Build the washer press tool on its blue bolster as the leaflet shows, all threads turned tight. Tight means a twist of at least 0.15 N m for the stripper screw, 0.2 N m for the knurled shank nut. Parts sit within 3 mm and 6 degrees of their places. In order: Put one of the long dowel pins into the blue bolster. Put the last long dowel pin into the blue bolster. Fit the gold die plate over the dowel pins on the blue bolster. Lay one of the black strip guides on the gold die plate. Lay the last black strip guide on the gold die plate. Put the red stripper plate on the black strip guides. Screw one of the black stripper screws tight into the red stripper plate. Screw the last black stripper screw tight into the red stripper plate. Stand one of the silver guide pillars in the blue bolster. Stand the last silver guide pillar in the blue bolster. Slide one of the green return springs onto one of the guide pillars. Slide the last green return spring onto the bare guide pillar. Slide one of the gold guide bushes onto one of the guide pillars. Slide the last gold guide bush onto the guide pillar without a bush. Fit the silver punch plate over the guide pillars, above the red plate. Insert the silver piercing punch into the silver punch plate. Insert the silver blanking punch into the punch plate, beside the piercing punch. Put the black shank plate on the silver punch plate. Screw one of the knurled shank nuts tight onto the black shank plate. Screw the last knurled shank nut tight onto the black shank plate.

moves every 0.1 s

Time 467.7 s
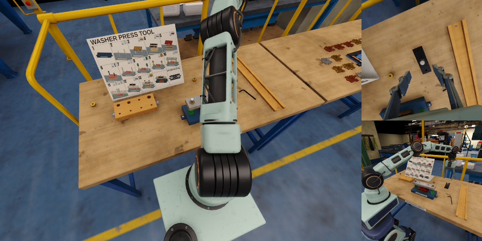C557 R557630435500600498596501528070e527553354

R501536507501491500500
R500528503501495500500
R500519501501498500500
R500510500
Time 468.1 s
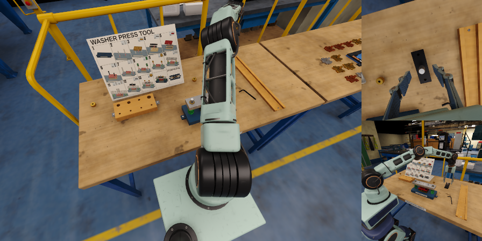C557 R558643437499600499593501537070e528558357

R500505500
R500502501
hold
hold
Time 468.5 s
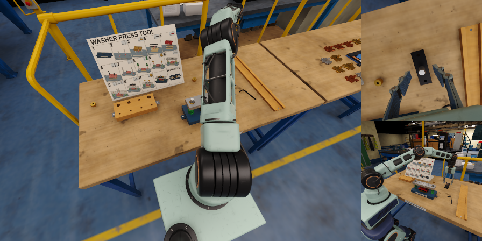C557 R558644437500600499593501537070e528559357

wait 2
R500504500
R501508500
R501513500
R500515500
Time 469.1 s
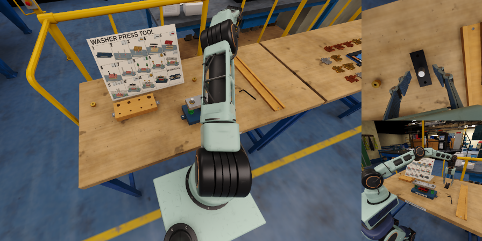C557 R558648437500600499593501537070e528560357

R500511500
R500506500
hold
R500501500
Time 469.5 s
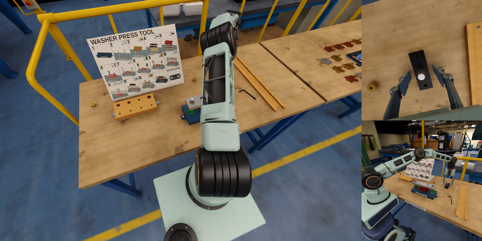C557 R558651437500600499593501537070e528562358

R500500500500500499464
hold
hold
hold
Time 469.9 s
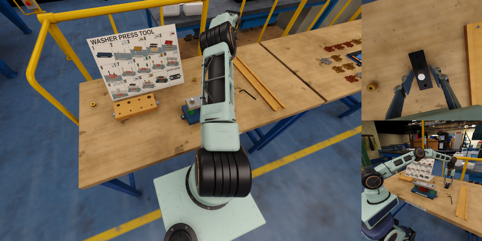C557 R558651437500600499593500537049e528562358

hold
hold
hold
hold
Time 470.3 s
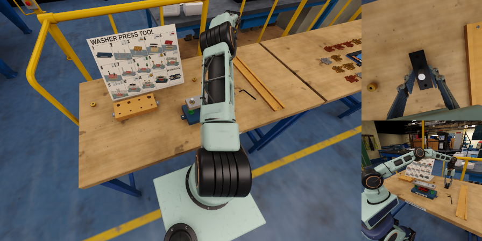C557 R558651437500600499593500537043e528562358

hold
hold
R500494500e497499500
R500485500500501500500
R499469499500505500500
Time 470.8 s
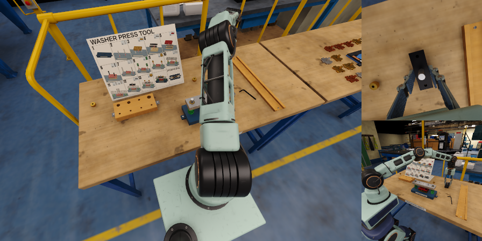C557 R558647437500600499594500535043e527561357

R499455497500511500500
R497449492501516500500
R495447487501520500500
R493450479500524500500
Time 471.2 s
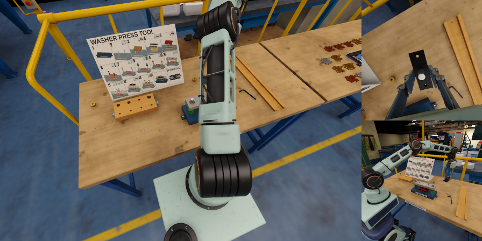C557 R556626433500600500599500510043e524549353

R491455471499526500500e477462479
R488464463499527500500
R486473457500528500500
R485483451500530500500
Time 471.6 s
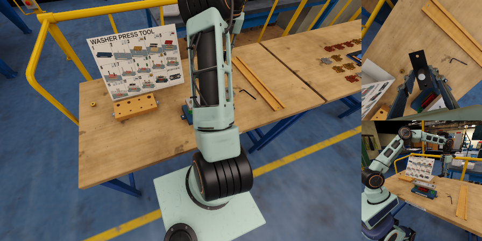C557 R551612417500600501595500469043e513531341

R484491449499530500500
R483496448499530500500
R484498449499529500500e477475464
R484499448499528501500e480478463
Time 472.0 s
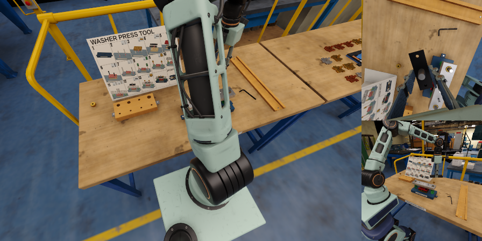C557 R544611394500600501572500430043e502516324

R484499450499526501500
R485500450499524500500
R485501452499521500500
R487503459499516500500
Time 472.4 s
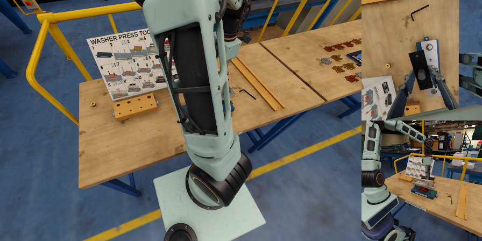C557 R537612373500600501544501410043e497507305

R489505466499512500500
R493508478499507500500
R496510488499504500500
R499507497
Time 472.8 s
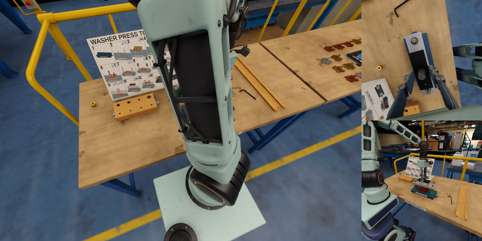C557 R535616364500600499535499406043e498504297

R500503500
hold
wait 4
R500499500
R500501499
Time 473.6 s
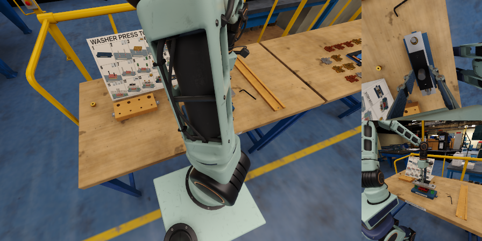C557 R535617364500600499535500406043e497504298

R500502499
R500502500
R500502500
R500502500
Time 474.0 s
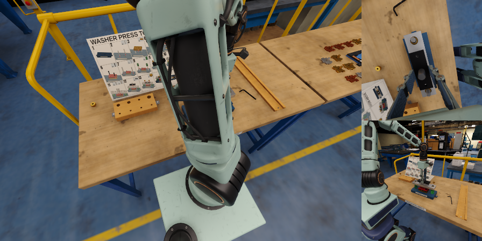C557 R535619364500600499535499406043e497504298

R500502499e497501503
R501503499e497502503
R500503500
R500501500
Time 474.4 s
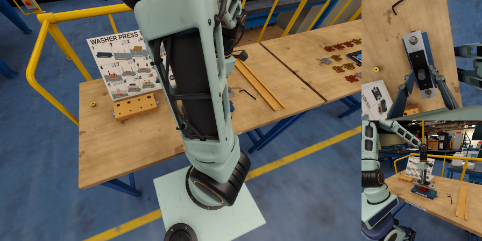C557 R535620364500600499535499406043e496505300

R500500500
hold
hold
hold
R500499500501500501500
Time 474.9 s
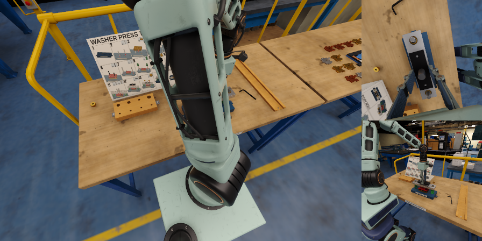C557 R535621364500600499535499406043e496505300

hold
R500500500
R500501500
R500503500
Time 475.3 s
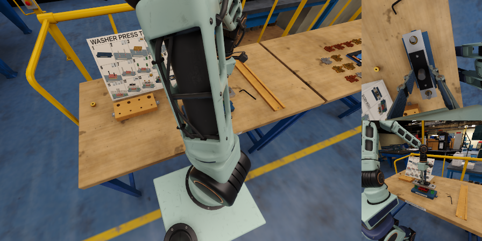C557 R535622364499600500535501406043e496505300

R500504500
R500504500
R500504500
R500503500
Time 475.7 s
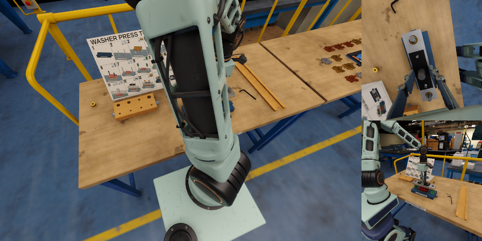C557 R535624364499600500535500406043e496506302

hold
hold
R500502500500500500512
R500501500
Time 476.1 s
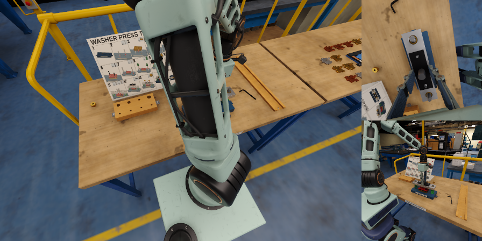C557 R535624365499600499535500406045e495506302

R500500500
hold
hold
hold
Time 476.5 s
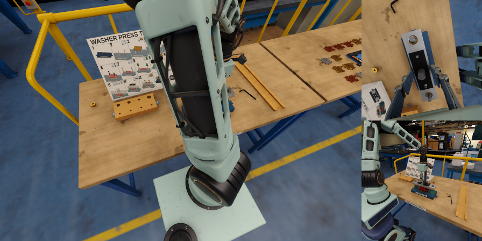C557 R535624364499600500535500406055e496506302

hold
hold
R500493500
R499485500
R494473500500499500500
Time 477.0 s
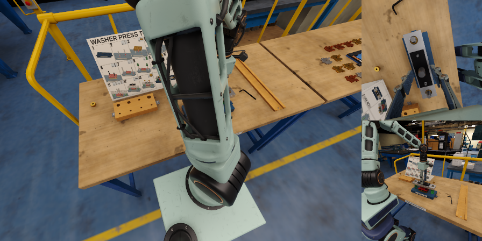C557 R534619364499600500535500406055e496505300

R485465500500498500496
R471468500500496500500e502492473
R458475501500495500500e496496477
R449484502500495500500e491499483
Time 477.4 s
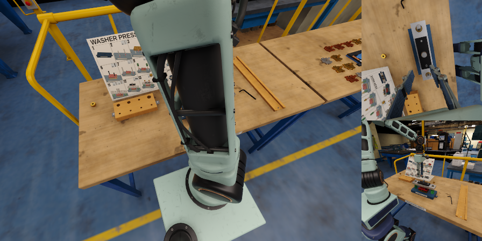C557 R520606365500600501541501409051e497502288

R446490503500495501500
R447496502499494501500
R446499502499493500500
R446500502500493500500
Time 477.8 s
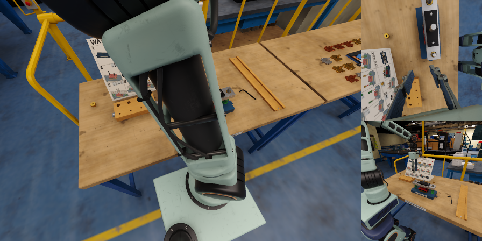C557 R497605366500600500549500413051e491503284

R447500502500493501500
R446500502500492501500
R446500503500492501500e478511499
R446500503500492501500e477512500
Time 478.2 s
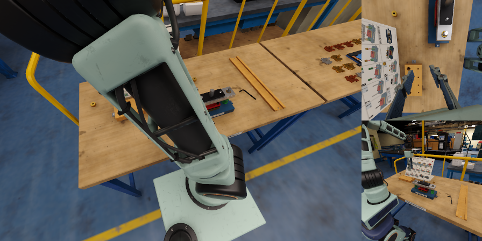C557 R474604367500600500559500419051e482507284

R445500502500492501500e478512502
R446500502500492501500e480512503
R447501502500492501500e480514504
R447501502500492501500e480515505
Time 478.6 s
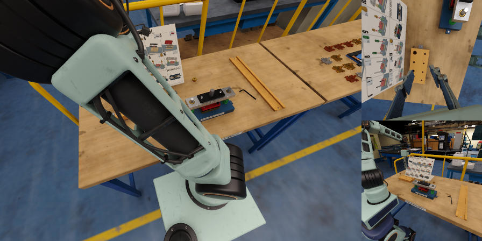C557 R450605368500600500568500427051e472513285

R447500502501492501500e479516506
R446500502501491501500
R446500502500491501500
R447500503500492501500
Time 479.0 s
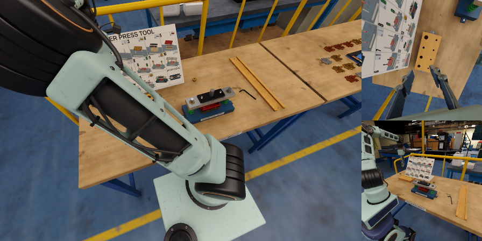C557 R427605369500600500577500436051e463521288

R447500503500493501500
R447502502500493501500
R448504503500493501500
R449511503501493501500
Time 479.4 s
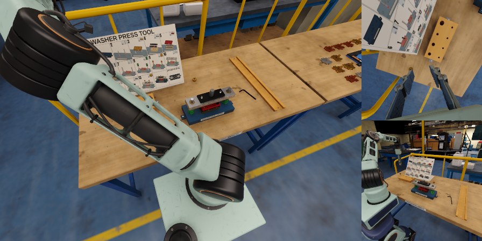C557 R404606370500600500583500445051e455532297

R452519503501493501500
R457529502500493501500
R465538502500494501500
R474545502500495501500
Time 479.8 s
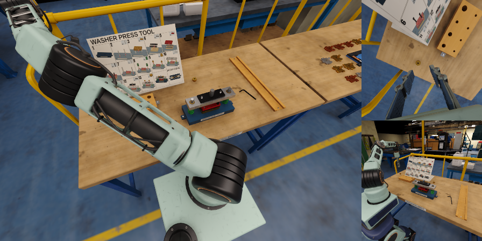C557 R387620371500600500588500453051e448549306

R482546502500496501500e490531505
R490544502501496501500
R495537501501497501500
R498528500500498501500
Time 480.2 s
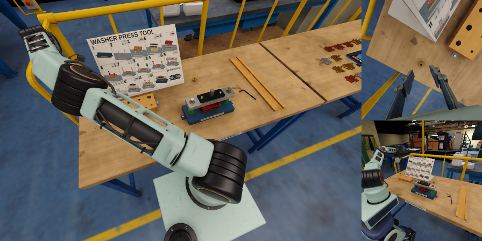C557 R383637371500600500590500457051e444560308

R499520500
R500511500
R499504500
hold
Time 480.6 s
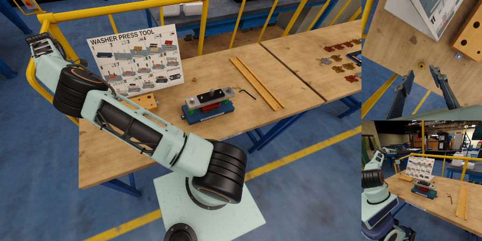C557 R383642371499600500591501458051e444562308

hold
hold
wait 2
R502505502
R504510504500500499500
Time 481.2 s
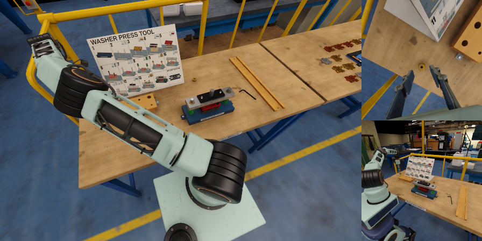C557 R383643372499600500591501458051e444562308

R503516504
R501519502
R500515500
R500508500
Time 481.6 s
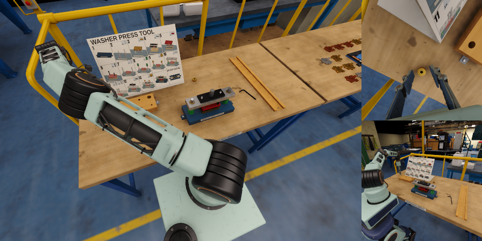C557 R384650372500600500591500458051e443566309

hold
hold
R500500500500500500465
hold
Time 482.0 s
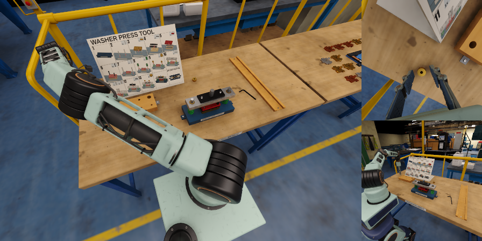C557 R384650372500600500591500458048e443566309

hold
hold
hold
hold
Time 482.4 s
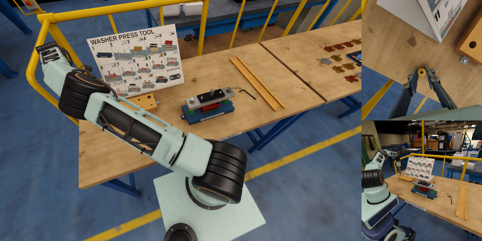C557 R384650372500600500591500458025e443566309

hold
hold
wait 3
Re505494505
Re508490509
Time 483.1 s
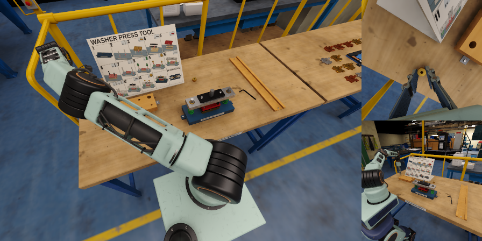C557 R384650372500600500591500458025e444565310

R501500501e508490510
Re509491511
Re509493511
R500499501e509495512
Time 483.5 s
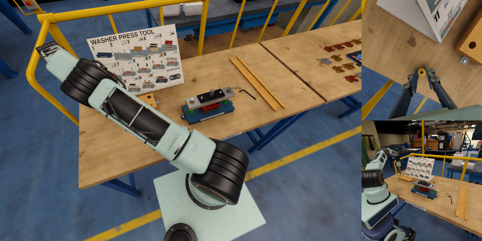C557 R384650372500600500591500458025e447561315

Re509496512
Re510496512
Re510497512
R500500500e510498512
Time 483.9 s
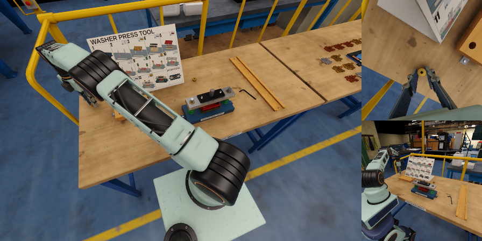C557 R384650372500600500591500458025e451560320

Re509500512
Re510501512
R501500500500501500500e510501513
Re509502513
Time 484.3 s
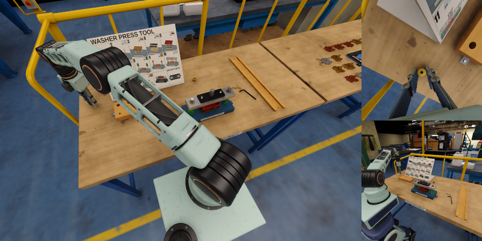C557 R384650372500600500591500458025e455560325

Re508504512
R500496501
R500488501500499500500
R501474500500494500500
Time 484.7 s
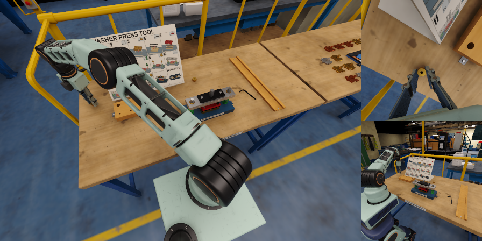C557 R384648373500600500591500458025e458560328

R503460499500487500500
R508451499500480500500
R514448498500476500500e518470501
R523450498500472500500
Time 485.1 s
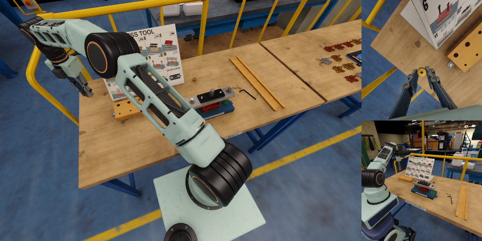C557 R387628372500600500599500484025e463549328

R532454498500469500500
R540466496499468499500
R546475495499466499500
R548486496500466499500
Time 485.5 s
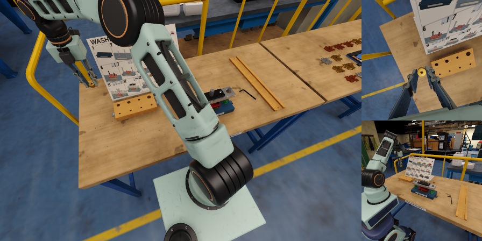C557 R404612371499600500595501533025e480530328

R549494496500465499500
R547498496499465499500e542478499
R546500496499466499500e541482499
R547500496500465499500
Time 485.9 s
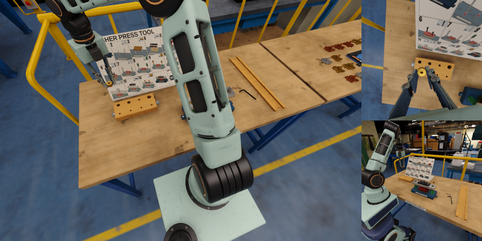C557 R425611369499600500565500576025e499519326

R545500496500465499500
R545500496500465499500
R545500496499465499500
R545499496499466499500
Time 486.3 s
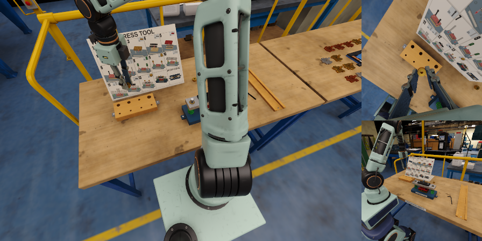C557 R444611367499600500518500598025e515512322

R545500496500466499500e533491488
R546500496500465500500
R546500497500465499500
R547500496500465499500
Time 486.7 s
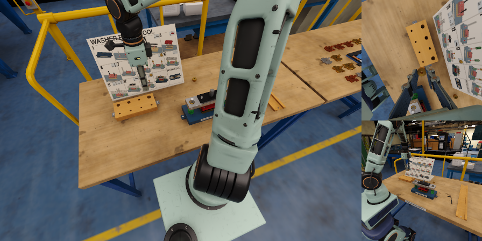C557 R464611366499600500467499594025e529508315

R548500496500465499500
R550500496500466499500e532496482
R551500496500466499500
R554500495499466499500
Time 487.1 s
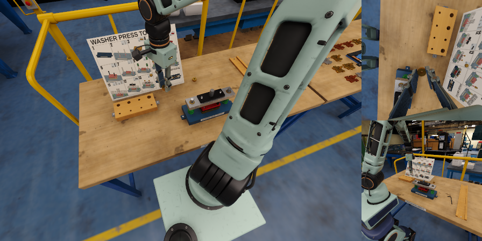C557 R486611364499600501424499565025e543506306

R557500495499467499500
R557501495500470499500
R555502496500472499500e543513482
R549504496500477499500e540515486
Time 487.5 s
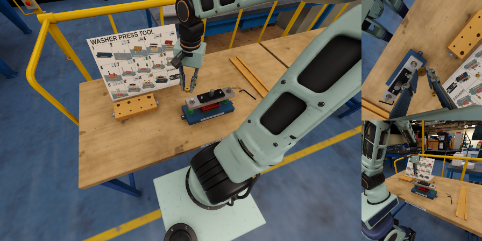C557 R510611362500600500403500524025e560509297

R542506496499483499500e536516489
R530509497499488499500e527515495
R518512499500493500500
R507510500500497499500
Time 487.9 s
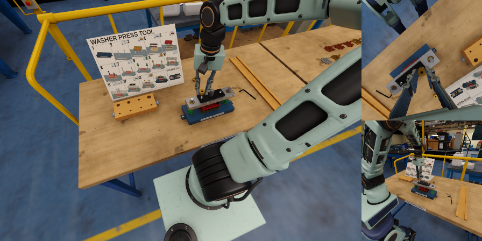C557 R523615360499600500400499505025e572515294

R502506500500499499500
hold
hold
hold
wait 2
